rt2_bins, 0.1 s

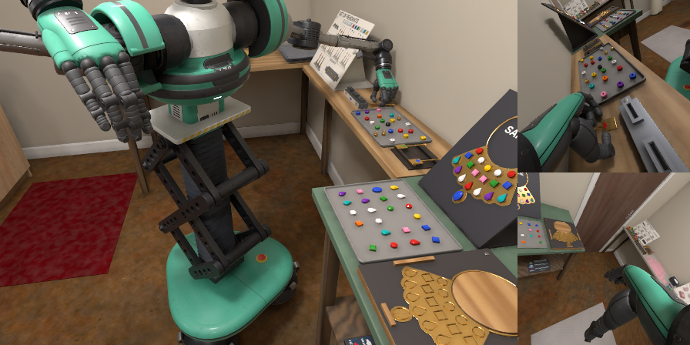R 342 -377 1155, 0 0 -100, 100 0 0, 96, tips 15 -12 123, 21 106 124, 4 106 125, -13 107 122, -28 104 102. L 234 672 801, -10 -12 -99, -80 60 1, 18, tips 17 -24 106, 17 -71 107, 6 -43 74, -10 -40 66, -21 -39 60. Base. Camera 780 -553 1334, -59 59 -55, 73 69 -4

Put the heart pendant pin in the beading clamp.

0 128 128 128 128 128 128 0 128 128 128 128 128 128 128 128 128 128 128 128 128 128 128 128 128 128 128 128 128 206 128 128 128 128 128 128 128 128 128 128 128 128 128 128 128 128 128 128
